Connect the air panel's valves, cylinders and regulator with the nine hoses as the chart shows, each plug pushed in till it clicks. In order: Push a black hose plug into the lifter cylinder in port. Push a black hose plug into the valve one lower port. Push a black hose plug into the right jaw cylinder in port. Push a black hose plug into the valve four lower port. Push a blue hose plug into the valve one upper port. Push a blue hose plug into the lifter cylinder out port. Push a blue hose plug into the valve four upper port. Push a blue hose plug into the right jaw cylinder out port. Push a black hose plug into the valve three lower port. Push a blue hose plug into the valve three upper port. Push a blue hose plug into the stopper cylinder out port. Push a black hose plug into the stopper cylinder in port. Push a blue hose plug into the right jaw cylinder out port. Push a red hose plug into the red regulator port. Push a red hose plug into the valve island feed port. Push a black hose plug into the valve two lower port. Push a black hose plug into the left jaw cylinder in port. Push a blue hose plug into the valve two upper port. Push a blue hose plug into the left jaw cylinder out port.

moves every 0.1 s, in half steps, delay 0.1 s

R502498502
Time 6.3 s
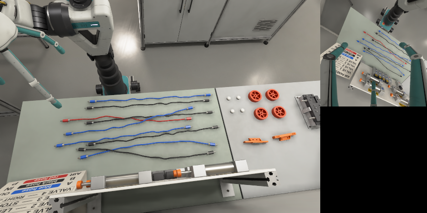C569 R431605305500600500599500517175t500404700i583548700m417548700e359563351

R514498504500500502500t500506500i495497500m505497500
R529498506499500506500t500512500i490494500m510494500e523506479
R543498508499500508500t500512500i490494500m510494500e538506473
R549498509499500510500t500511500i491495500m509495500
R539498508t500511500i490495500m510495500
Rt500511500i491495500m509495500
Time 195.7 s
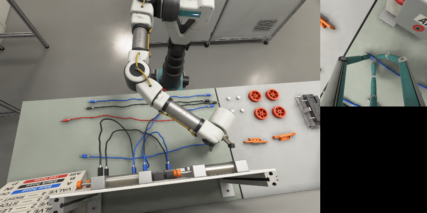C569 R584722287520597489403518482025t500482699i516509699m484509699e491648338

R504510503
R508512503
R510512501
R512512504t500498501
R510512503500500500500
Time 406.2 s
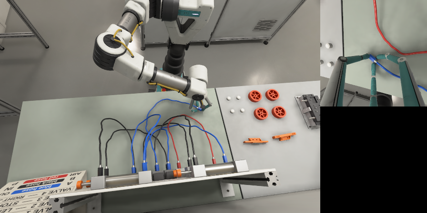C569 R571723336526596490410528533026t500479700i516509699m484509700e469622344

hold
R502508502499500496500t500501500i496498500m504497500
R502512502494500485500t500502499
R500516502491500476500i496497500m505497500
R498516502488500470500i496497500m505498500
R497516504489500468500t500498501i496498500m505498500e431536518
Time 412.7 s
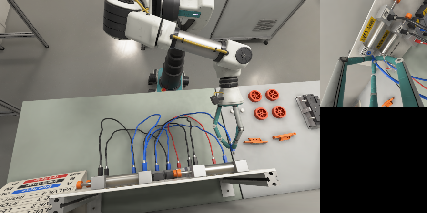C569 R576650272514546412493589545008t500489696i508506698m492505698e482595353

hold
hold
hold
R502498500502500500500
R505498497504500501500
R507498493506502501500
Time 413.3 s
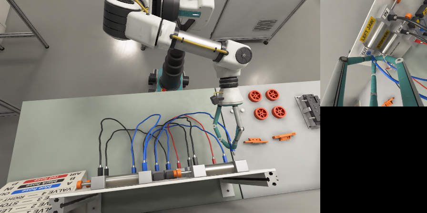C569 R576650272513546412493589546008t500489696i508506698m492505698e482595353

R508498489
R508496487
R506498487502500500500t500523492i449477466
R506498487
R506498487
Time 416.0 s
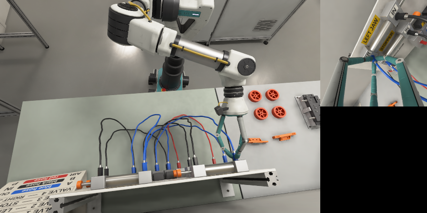C569 R578650264513549414493587548008t500491695i508507698m491506698e485599350

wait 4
R501498506
hold
hold
hold
Rt500515493i476486488m525486488
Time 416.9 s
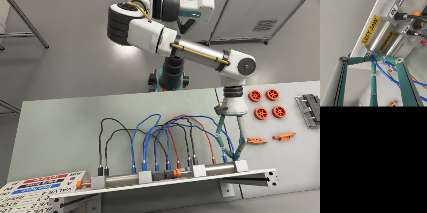C569 R578651264513548413493587548008t500490695i508506698m491506699e484598351

Rt500501500i500500501m500500501
Rt500499500i501501500m499501500
R501498504t500499500i501501500m499501500
Ri501501499m499501499
Rt500498499i502501499m499501499
Rt500491502i508504500m492505500
Rt500487504i508504501
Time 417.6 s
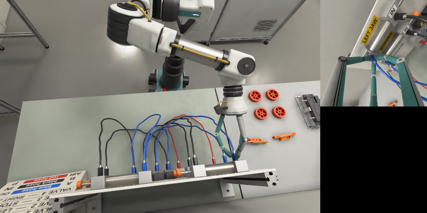C569 R578651264513549414493587548016t500486695i512508698m487508699e484598351

Rt500491503i507503501m494503501
Rt500498501
R500494512t500498501
R497488532t500498502i501500500e493486509
R493472560e485470520
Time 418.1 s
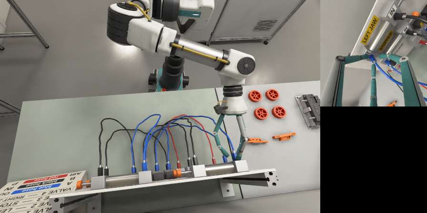C569 R578651265513549414493587548034t500476699i520512699m480512700e484598351

R492446584t500501500e479454531
R483432603502500500500
R467432610506502501500
R450446616510504501500
R436462616512504504500
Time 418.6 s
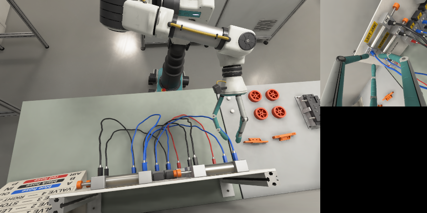C569 R574640282513550414494587549034t500477699i520512699m480512700e477588358

R426474614514508504500e435468545
R419482609516512502500e434470547
R412486604520514503500e432476547
R406490599524516502500e429486544
R401494594526516502500e423496543
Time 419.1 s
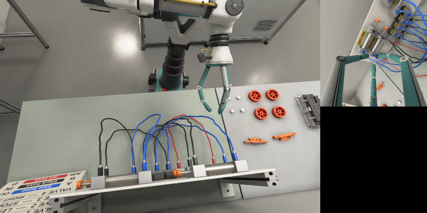C569 R557636305507558419496582558034t500477699i520512699m480512700e463582368

R399498592530516502500e415506540
R398502590532514503500e413514540
R398504590532512501500e411520543
R407504581528510500500
R426502566524508502500
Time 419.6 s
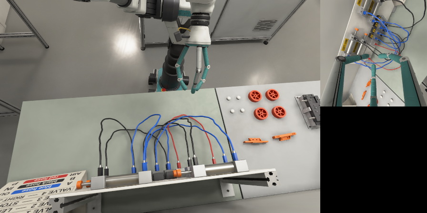C569 R536638323500573431502569573034t500477699i520512699m480512700e446584377

R451502543
R476500523510504501500
R492500511506502501500
hold
hold
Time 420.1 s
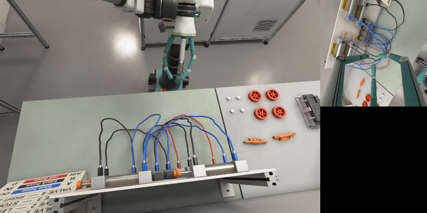C569 R527638331498579438504562579034t500477699i520512699m480512700e441586379

hold
hold
hold
R504498501
hold
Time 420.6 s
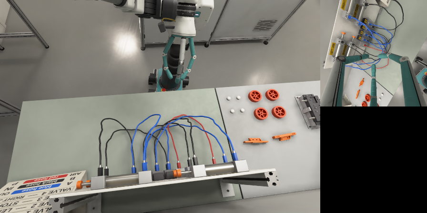C569 R527639331498579439504561579034t500477699i520512699m480512700e442586379

hold
R504498501
hold
hold
hold
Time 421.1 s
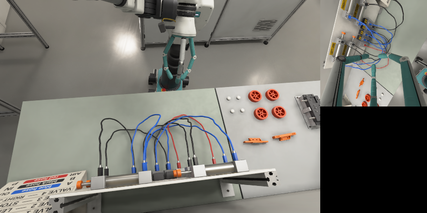C569 R528639331498579439504561579034t500477699i520512699m480512700e442586379

done
